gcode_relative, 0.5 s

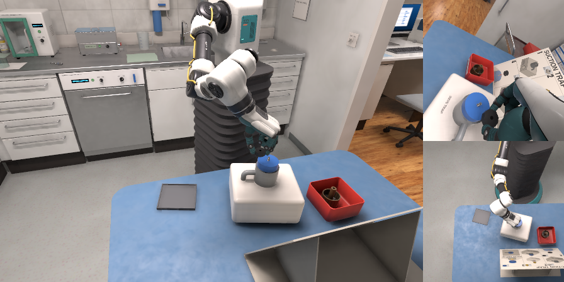R 571 -363 219, 0 0 -100, 65 76 0, 13, tips 15 28 124, 15 65 125, 6 45 63, -10 43 56, -22 41 51. Base. Camera 969 -798 623, -69 47 -55, 55 83 2

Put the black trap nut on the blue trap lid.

G91 G1 X3.3 Y23.2 Z-10.2 A0.1 B0.1 C9.4 S0.0
